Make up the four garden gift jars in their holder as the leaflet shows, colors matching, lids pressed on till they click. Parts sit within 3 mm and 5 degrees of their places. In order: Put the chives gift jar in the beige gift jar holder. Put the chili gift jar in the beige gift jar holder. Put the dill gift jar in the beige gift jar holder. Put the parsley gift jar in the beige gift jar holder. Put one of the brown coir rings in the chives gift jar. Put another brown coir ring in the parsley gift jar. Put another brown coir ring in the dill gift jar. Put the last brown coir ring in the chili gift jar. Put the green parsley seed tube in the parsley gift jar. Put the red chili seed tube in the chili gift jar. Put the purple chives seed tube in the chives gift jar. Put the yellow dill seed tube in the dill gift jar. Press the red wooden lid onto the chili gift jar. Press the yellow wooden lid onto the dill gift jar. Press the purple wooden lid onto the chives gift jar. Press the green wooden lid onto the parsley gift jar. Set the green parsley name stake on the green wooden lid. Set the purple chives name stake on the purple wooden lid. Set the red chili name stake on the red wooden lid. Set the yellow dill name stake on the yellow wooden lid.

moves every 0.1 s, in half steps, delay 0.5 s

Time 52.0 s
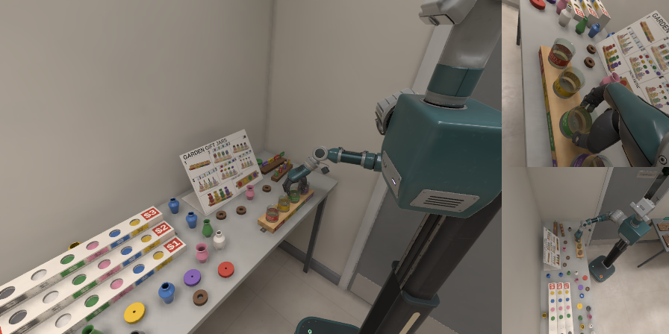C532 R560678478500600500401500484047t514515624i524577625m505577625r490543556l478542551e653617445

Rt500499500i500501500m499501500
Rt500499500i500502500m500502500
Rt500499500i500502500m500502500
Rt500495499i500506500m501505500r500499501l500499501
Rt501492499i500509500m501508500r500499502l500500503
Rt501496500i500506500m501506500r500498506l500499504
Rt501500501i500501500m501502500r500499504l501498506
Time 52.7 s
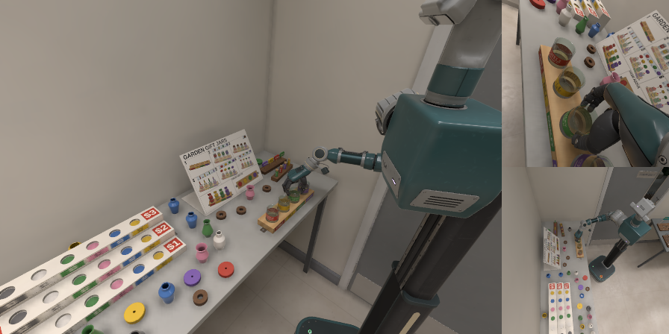C532 R560679478500600500401500484052t514512624i524579625m505579625r490543556l478542551e653617445

R499496498i500498500r501497504l501498503
R499480498t500502500r500498503l500500502
R501460497r500499503l500500502
R499446498
R499446498499500498500
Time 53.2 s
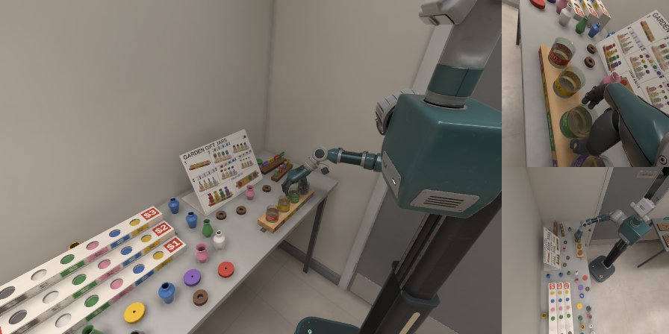C532 R560679478500600500401500484066t515505624i524587625m506586625r490542559l478542554e653617445

R497462499r500501501
R499484498r500501501l501499501
Rr500501501
hold
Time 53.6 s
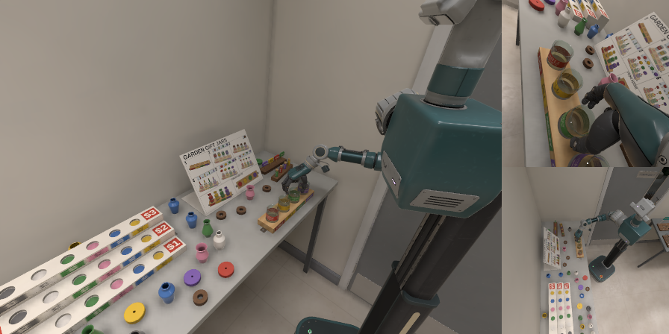C532 R560675478500600500401500484063t515508624i524586625m506586626r490539564l478540558e654616446

Rr500500501
hold
hold
R497500499
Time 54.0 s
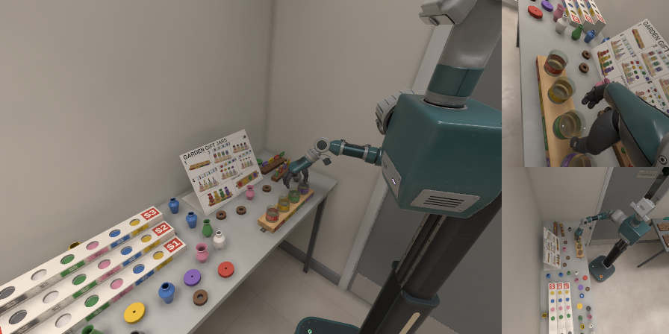C532 R560667478501600500401501484063t515508624i524586625m506586626r490540565l478540559e655614448

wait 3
R486482509500502500500t500501500m500499500
R468470525500506500500t501511500i500495500m500495499r500500499l500500499
R444480547501510502500t500503500i500498500m500498500r500501500l500500499
R428506563500512500500t500507500i500497500m500496500
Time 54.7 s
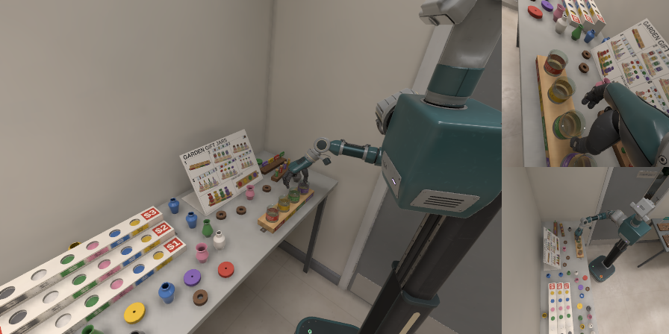C532 R560668479501600500401501484063t515508624i524586625m506586626r490540566l479539560e655614448

R418526572500512500500t499498500m500499500r500500501l500500501e411522543
R416536573502512499500m500499500
R419542570503514501500
R425544566503514501500t500499500
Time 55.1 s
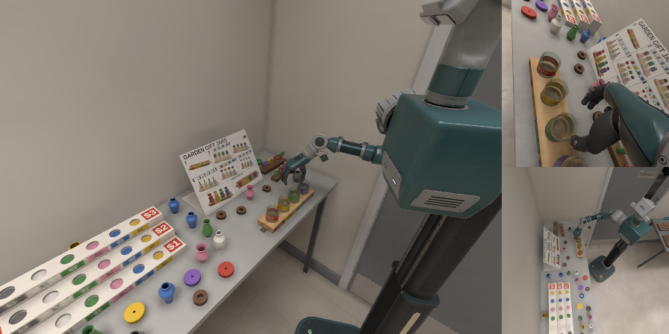C532 R556664482501600500401501487055t515513624i524583625m506583625r490540566l479539559e653614451

R442552550501510502500
R462558533501506502500
R483552514
R496538501
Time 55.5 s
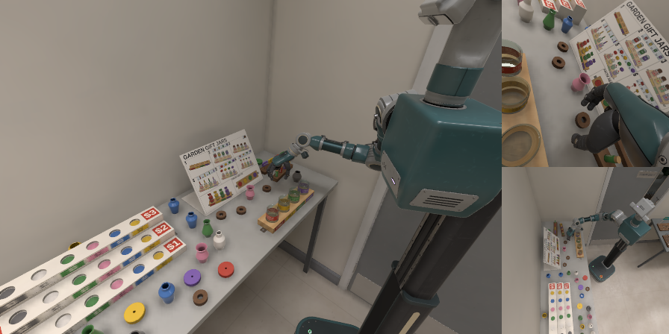C532 R540670497501600500400501495053t515513624i524582626m506581625r490540567l479539560e637618459

R501518496
hold
R501500497
hold
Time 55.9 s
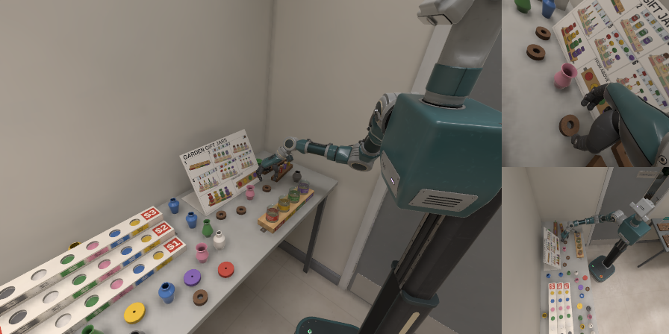C532 R529680507500600499400500502054t515513624i524582626m506581625r490540567l478539560e621620463

hold
hold
hold
R504496499
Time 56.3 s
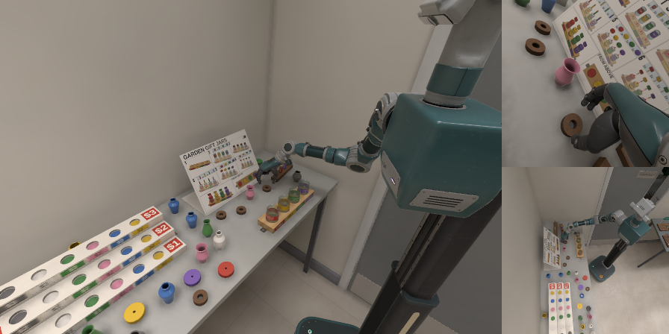C532 R529684507500600500400500502054t515513624i524582626m506581625r490540567l478539560e618621462

R506496498
hold
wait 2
R501520497
R501540497
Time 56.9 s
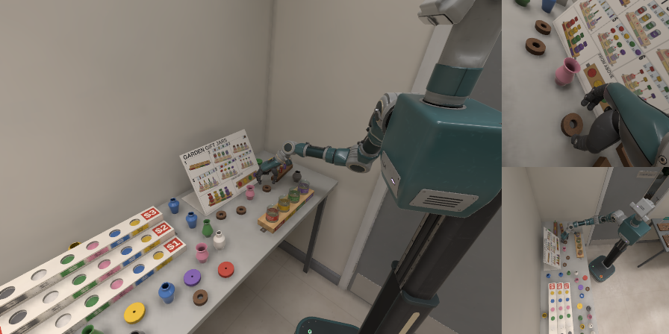C532 R529684507500600500400500502054t515513624i524582626m506581625r490540567l478539560e618621462

R501546496
R499534498
R501520497
R501506497
hold
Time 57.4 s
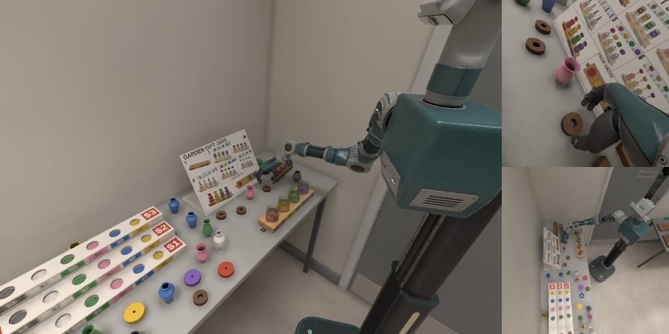C532 R529685507500600500400500502054t515513624i524582626m506581625r490540567l478539560e618622462

hold
Rt500505500i500495500m500495500
hold
Ri500495500m500495500
